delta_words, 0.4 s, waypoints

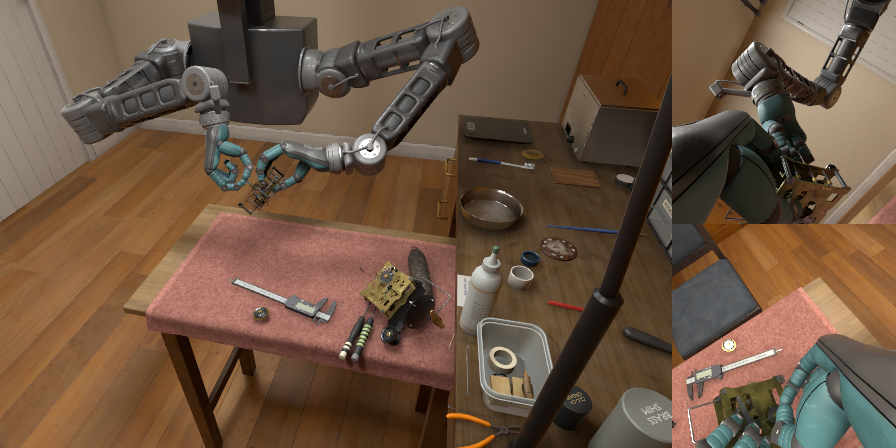R -191 489 788, 75 64 -18, -64 62 -46, 0, tips 17 38 106, 19 52 108, 7 44 64, -10 42 57. L -144 483 790, -73 64 -22, 68 70 -23, 22, tips 15 -26 124, 21 -61 126, 5 -64 125, -13 -62 121. Camera 1388, 0 61 80, 100 0 0

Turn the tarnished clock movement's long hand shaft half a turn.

R right 2 up 1 away 2 tipaway 26 cw 22 tipright 6 open 1t502515491i503485490m500501498r500501499 L right 0 tipaway 0 close 15t500478493i499511496m500506497r500503499
